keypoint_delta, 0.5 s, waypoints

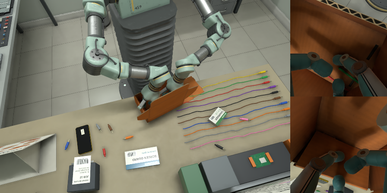R -64 898 451, -36 92 -16, 40 -1 -92, 11, tips 0 3 145, 16 9 108, -16 9 107. L 69 930 513, -28 95 -14, 17 20 97, 12, tips 0 -3 145, 17 -10 108, -17 -10 108. Base. Camera 944, -6 87 49, 100 7 0

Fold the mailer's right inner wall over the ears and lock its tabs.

R465484476560519532568519525t500489505i500500500m499500501 L503512501504504524498500490t500535512i499500500m500501500 B500501500
